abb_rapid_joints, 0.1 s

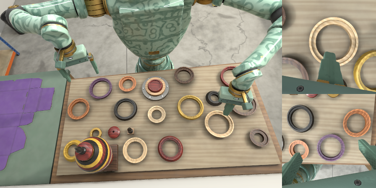R joints 124 76 -93 132 139 -115 82, 379 -308 1105, 21 4 -98, 21 -98 1, 110. L joints 93 59 -93 106 96 -78 56, 542 280 949, 35 -10 -93, -29 -96 0, 0. Torso joints 316. Base. Camera 771 -21 1679, -43 -8 -90, 5 99 -11
T_ROB_R: MoveAbsJ [124.1,76.1,-93.3,132.0,138.8,-114.7,82.1], vmax, fine, tool0;
T_ROB_R: g_MoveTo 110.0;
T_ROB_L: MoveAbsJ [92.9,58.7,-93.0,106.1,95.5,-77.6,56.1], vmax, fine, tool0;
T_ROB_L: g_MoveTo 0.0;
Set_torso [315.9];
Set_base [0.0,0.0,0.0];

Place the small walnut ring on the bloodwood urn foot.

T_ROB_L: MoveAbsJ [91.7,58.1,-92.0,95.8,98.4,-76.8,48.5], vmax, fine, tool0;
Set_base [-0.2,-0.1,0.0];
